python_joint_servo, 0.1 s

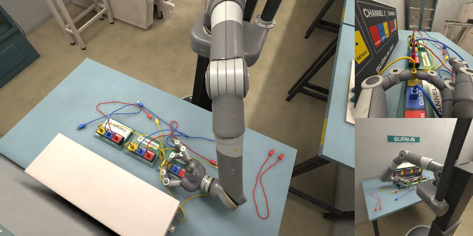R joints -16 81 16 70 152 -121 109, 599 8 64, -7 -95 -30, -100 7 2, 6, tips 0 -16 157, 30 95 176, 0 13 159, -30 95 176. Torso joints 902. Base. Camera 778 136 839, -44 -20 -87, -43 90 1
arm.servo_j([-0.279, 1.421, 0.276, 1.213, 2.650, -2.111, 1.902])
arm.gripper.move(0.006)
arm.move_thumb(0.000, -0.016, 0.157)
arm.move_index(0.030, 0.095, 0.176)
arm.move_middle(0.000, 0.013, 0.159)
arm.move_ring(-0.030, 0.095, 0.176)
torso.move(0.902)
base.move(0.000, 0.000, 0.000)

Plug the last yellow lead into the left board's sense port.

arm.servo_j([-0.279, 1.422, 0.276, 1.213, 2.649, -2.110, 1.901])
arm.gripper.move(0.000)
arm.move_thumb(0.000, 0.003, 0.145)
arm.move_middle(0.000, -0.015, 0.139)
